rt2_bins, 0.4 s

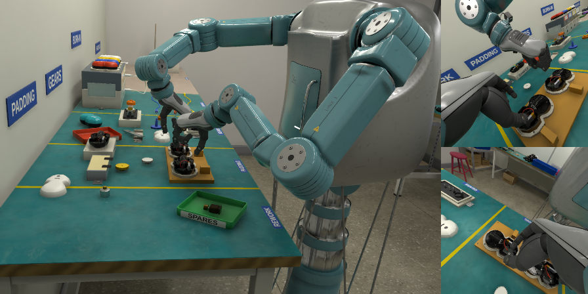R 438 -219 96, 18 -30 -94, -98 -4 -18, 9, tips 16 29 124, 16 64 125, 6 43 74. L 403 -79 93, 5 -36 -93, -90 38 -19, 27, tips 15 -18 125, 15 -76 126, 6 -44 74. Base. Camera 528 940 431, -20 -93 -31, -98 18 9

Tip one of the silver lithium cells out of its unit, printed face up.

0 164 146 123 149 85 133 238 128 129 128 128 128 128 128 128 128 125 131 126 180 83 65 184 128 128 128 128 128 128 128 128 128 128 128 128
